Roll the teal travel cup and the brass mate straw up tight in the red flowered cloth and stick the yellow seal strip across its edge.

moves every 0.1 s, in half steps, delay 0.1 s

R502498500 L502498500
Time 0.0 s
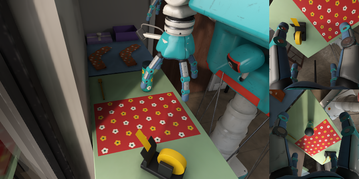C538 R530550433501600500533500406126t500427623i572500623m500572623r428500623e543509503 L524564341500600499466501594126t500573623i573500623m500427623r427500623e577523294

B505500496
B514500486
B521499476
R496500502 L494500503 B518499477
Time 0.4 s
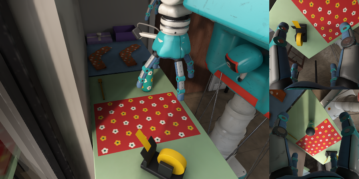C538 R527550434501600500531500405126t500427623i572500623m500572623r428500623e541509503 L519564342500600499468501595126t500573623i573500623m500427623r427500623e573523293

R500498502 L500498502
L510492501
hold
hold
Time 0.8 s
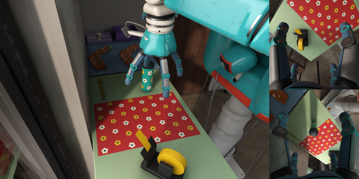C538 R526550436500600500528500404126t500427623i572500623m500572623r428500623e542509505 L515563344500600499472501596126t500573623i573500623m500427623r427500623e565523294

hold
hold
hold
hold
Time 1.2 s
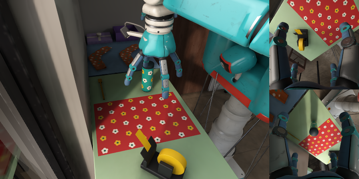C538 R525550436501600500528500404126t500427623i572500623m500572623r428500623e542510504 L514564344500600499471501596126t500573623i573500623m500427623r427500623e565523294

hold
hold
Li501500500r499500500 B500500500
Li506500497r494500497
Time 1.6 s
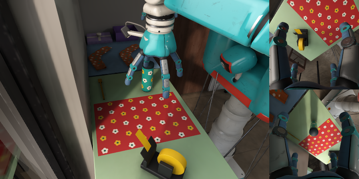C538 R525550436501600500528500404126t500427623i572500623m500572623r428500623e542510504 L514564344500600499471501596126t500573623i573500623m500427623r427500623e565523294

Li512500494r488500494
Li515500492r485500492
Li515500491r485500491
Li511500492r489500492
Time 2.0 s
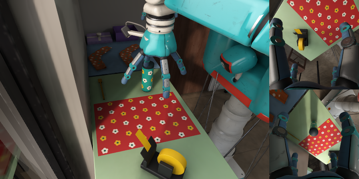C538 R525550436501600500528500404126t500427623i572500623m500572623r428500623e542510504 L514564344500600499471501596126t500573623i588500616m500427623r412500616e565523294

Li506500495r494500495
Li503500497r497500497
Li503500497r497500497
R502498500500502498500t500505500i495500500m500495500r505500500 L506500499t500493500i505500495m500507500r495500495
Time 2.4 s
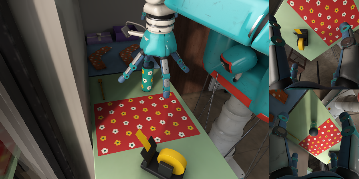C538 R525550436501600500528500404126t500427623i572500623m500572623r428500623e542510504 L514564344500600499471501596126t500573623i591500613m500427623r409500613e565523294

R502500502500504496500 L513510494500498500500t500488500m500512500
R500506502497510490500 L525526487500494500500t500488500m500512500
R498512502496518484500t500506501i491500502m500491502r509500502 L540544479500492500500t500491500m500511500
R496516502493524477500t500500499i499500500m500499500r501500500 L553560474500490500500t500493500m500511500
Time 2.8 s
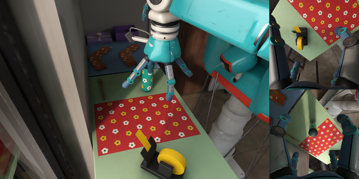C538 R525552436508600498521496402120t500433623i566500624m500566624r434500624e541511505 L519570341500600499468501595106t500560624i592500612m500440623r408500612e567525288

R494520503493530471500t500505502i491500502m500491502r509500502 L565572466500488500500m500511500
R493526505490536465500t500498500i503500499m500503499r497500499 L570580464500486500500t500495500m500511500
R491532505489544459500t500499500 L572582463502486500500t500494500m500511500
R491536505489548455500 L571578466502486500500t500493500m500511500
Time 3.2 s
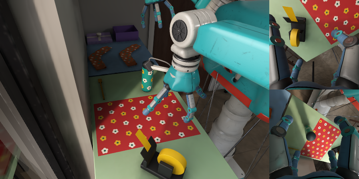C538 R523558436531594486492488401117t500434624i564500624m500564624r436500624e540516507 L533587334500600500459500591087t500553624i592500612m500453624r408500612e575532275

R491538505487550453500t500499499 L563570469500486500500t500492500m500512500
R493538507486550451500 L554558476500490498500t500492500m500512500
R493538507486550451500e509528523 L538540483500494498500t500492500m500512500
R491538507489550453500 L523524489500496500500t500492500m500506500
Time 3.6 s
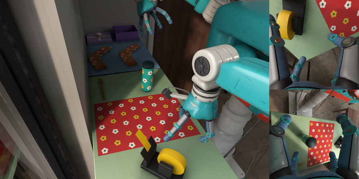C538 R522567437552576461452489413120t500433623i566500624m500566624r434500624e541523512 L544600328500600500452500588064t500544624i592500612m500466624r408500612e582538267

R493538507489548453500 L509510495t500488500m500506500
R495534507487544457500 Lt500488500
R495528505490536465500 Lt500497499m500507498
R496520502493528473500 Lt500488495i502500498m500520492r498500498
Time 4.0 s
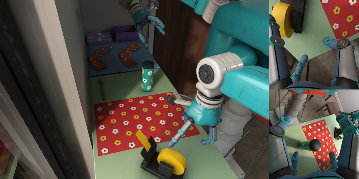C538 R520573438556557440427500432120t500433623i566500624m500566624r434500624e543528516 L545602327500600500452500588048t500532624i592500612m500471624r408500612e583539266

R498518502493524477500e510538521 L502496500t500497499i504500496m500503499r496500496
R498518504493524479500e513562529 Lt500488497i503500498m500511496r497500498
R499518506493524479500e518570530 Lt500501502i504500496m500490503r496500496
R498516504493524477500e519564526 Li504500496m500492503r498500498
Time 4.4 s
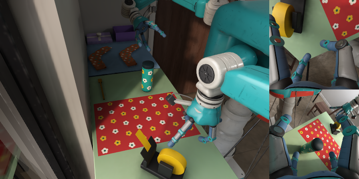C538 R519577438552544427416511446120t500433623i566500624m500566624r434500624e545536521 L545601327500600500452500588029t500524621i593500612m500482620r407500612e583539266

R498518502493524477500e521566524 Lr497500497
R498518504493526477500e525562523
R499522506493530473500e535568524
R499524506490534467500e539568524
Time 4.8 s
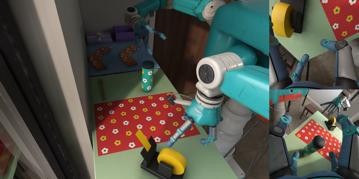C538 R518582438543530415410527464120t500433623i566500624m500566624r434500624e552554527 L545601327500600500452500588041t500527623i596500608m500473623r404500609e583539266

R497528506490538463500e549572523 Le500494504
R496532504489542459500e559578523
R497542506489546457500e569580520
R497562506489544459500e566582511
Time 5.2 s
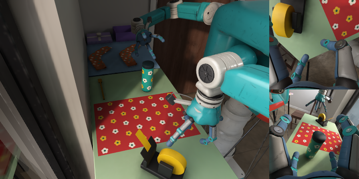C538 R517590439521513403415551489120t500433623i566500624m500566624r434500624e564569532 L545601327500600500452500588041t500527623i596500608m500473623r404500608e583538266

R497578506490538465500e562590499
R496586504491528473500e557598485
R496582504493522479500e550594476
R498562502496514486500e537572476
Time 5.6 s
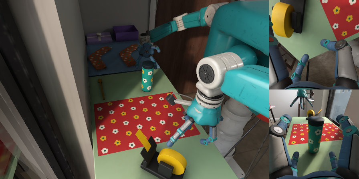C538 R515607440500504400427568503120t500433623i566500624m500566624r434500624e576589530 L545602327500600500452500588041t500527623i596500608m500473623r404500608e583538266

R500538500499508492500e524546481
R500516500
hold
hold
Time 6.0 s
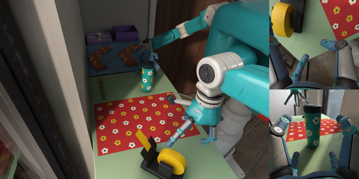C538 R515613440496504400430571505120t500433623i566500624m500566624r434500624e579595527 L545602327500600500452500588041t500527623i596500608m500473623r404500608e583538266

hold
hold
R502496500
R502494500 L502496500
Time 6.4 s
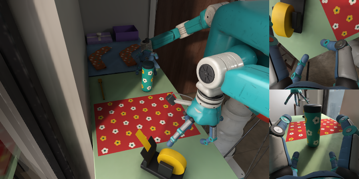C538 R515613440497504400429571505120t500433623i566500624m500566624r434500624e579595527 L545602327500600500452500588041t500527623i596500608m500473623r404500608e583538266

hold
hold
hold
R502498486t500506500i494500500m500494500r506500500e503514492
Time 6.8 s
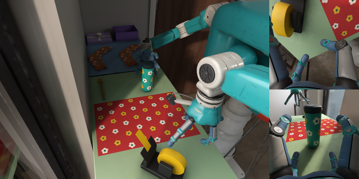C538 R515612440497504400429571505120t500433623i566500624m500566624r434500624e579595527 L545601327500600500452500588041t500527623i596500608m500473623r404500608e583538266

R503498470i489500500m500489500r511500500e502530480
R500500452500502500500e499542470
R501502439t500503500i497500499m500497499r503500499e490540467
R502502433i498500500m500498500r502500500
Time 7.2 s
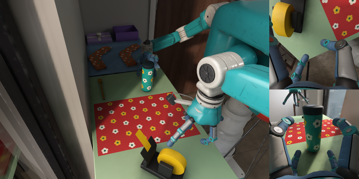C538 R515613430496504400429571506104t500439623i557500623m500557623r443500623e578602522 L545601327500600500452500588041t500527623i596500608m500473623r404500608e583538266

R501500436
R502500447498500500500t500503500
R502500462t500502500i496500500m500496500r504500500
R502498480t500511501i483500500m500483500r517500500
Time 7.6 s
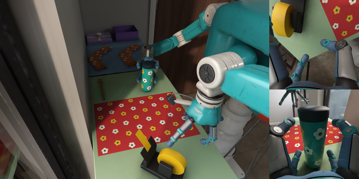C538 R515613419496503400429571505100t500442623i556500624m500556624r444500624e574606517 L545601327500600500452500588041t500527623i596500608m500473623r404500608e583538266

Rt500503500i496500500m500496500r504500500
R502498500t500501500i504500500m500504500r496500500
hold
hold
